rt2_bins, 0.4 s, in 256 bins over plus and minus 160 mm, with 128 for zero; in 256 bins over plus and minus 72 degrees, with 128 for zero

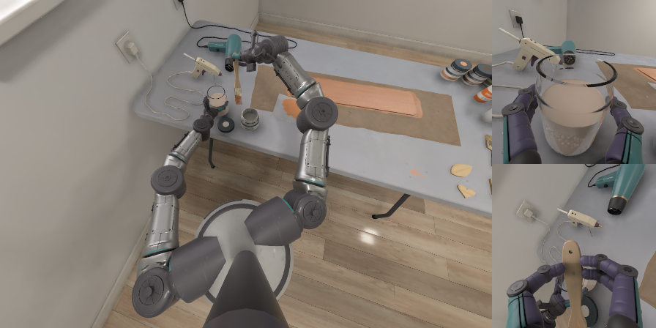R 545 -246 206, 75 36 -55, 2 -85 -52, 15, tips 0 -14 85, 8 11 85, -8 12 84. L 539 -147 69, 76 -63 -17, -64 -77 0, 73, tips 0 43 96, 8 -42 97, -8 -42 97. Camera 32 -26 596, 35 -18 -92, -45 -89 0

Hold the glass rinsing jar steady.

0 140 166 158 115 97 150 254 128 128 128 128 128 128 128 128 128 128 128 128 128 128 128 74 128 132 128 128 124 128 128 124 128
